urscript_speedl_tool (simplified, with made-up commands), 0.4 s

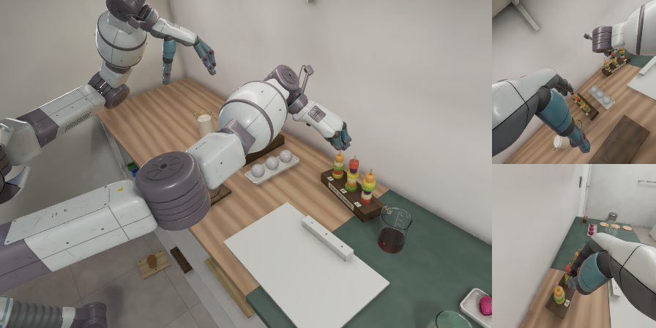R 213 559 804, 37 89 25, 55 1 -84, 4, tips 22 41 152, 25 76 154, 9 55 79. L -214 358 956, 0 100 0, -95 0 -32, 119, tips 22 14 152, 30 -130 154, 6 -130 154. Base. Camera 756, -7 60 80, 99 11 0

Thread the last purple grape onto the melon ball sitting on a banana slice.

right: speedl(in_tool([0.022, -0.016, 0.002, 0.00, 0.00, 0.00]), a=5)
right: rq_move(255)
right: set_thumb([0.002, 0.002, 0.001])
right: set_index([0.000, 0.000, 0.000])
right: set_middle([0.000, 0.002, -0.002])
left: speedl(in_tool([0.000, 0.000, 0.000, 0.00, 0.00, 0.00]), a=5)
left: rq_move(0)
left: set_thumb([0.000, 0.000, 0.000])
left: set_index([0.000, 0.000, 0.000])
left: set_middle([0.000, 0.000, 0.000])
set_base([0.000, 0.000, 0.000])
